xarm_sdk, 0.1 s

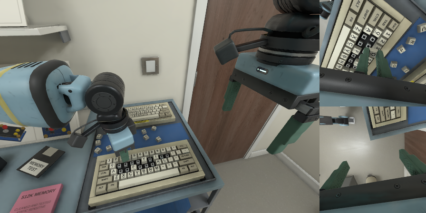R 389 -175 231, -1 0 -100, 97 22 -1, 110. L 430 108 66, 0 0 -100, 85 52 0, 17. Camera 199 0 400, 82 0 -57, 0 -100 0
right.set_servo_cartesian([388.7, -174.9, 230.9, -179.7, -0.1, 102.9])
right.set_gripper_position(848)
left.set_servo_cartesian([430.3, 108.4, 66.0, 179.9, 0.0, 121.5])
left.set_gripper_position(130)

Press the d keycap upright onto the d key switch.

right.set_servo_cartesian([388.6, -174.9, 231.3, -179.7, -0.1, 102.9])
left.set_servo_cartesian([407.8, 98.6, 61.8, 180.1, 0.0, 107.0])
left.set_gripper_position(77)
